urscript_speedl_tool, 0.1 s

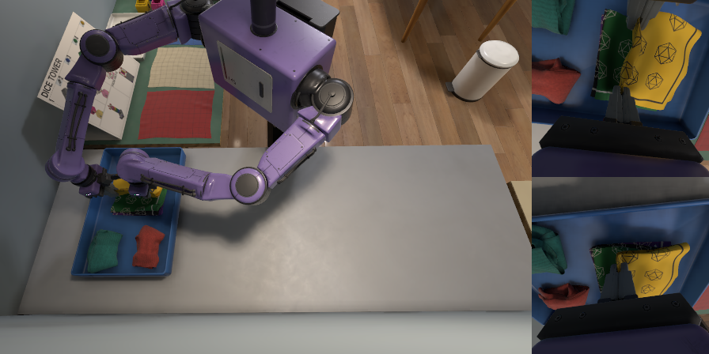R -538 897 358, 14 99 1, -11 0 99, 5. L -418 888 353, -22 97 0, 2 0 100, 4. Base. Camera 1757, -1 91 42, 100 1 0

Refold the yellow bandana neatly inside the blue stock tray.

speedl(in_tool([-0.001, 0.007, -0.008, 0.00, 0.00, 0.00]), a=5) # right
rq_move(255) # right
speedl(in_tool([0.000, 0.000, 0.000, 0.00, 0.00, 0.00]), a=5) # left
rq_move(255) # left
set_base([0.000, 0.000, 0.00])
